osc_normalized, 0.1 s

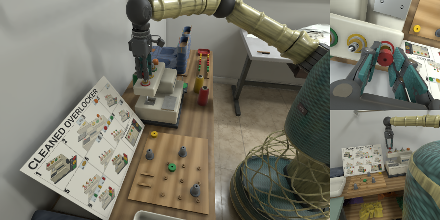R 869 -69 246, 0 0 -100, 19 98 0, 26. Base. Camera 750 582 617, 4 -75 -66, -100 -5 0

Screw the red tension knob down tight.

[0.000, 0.000, 0.000, -0.002, 0.000, -0.309, 0.63, 0.000, 0.000, 0.000]
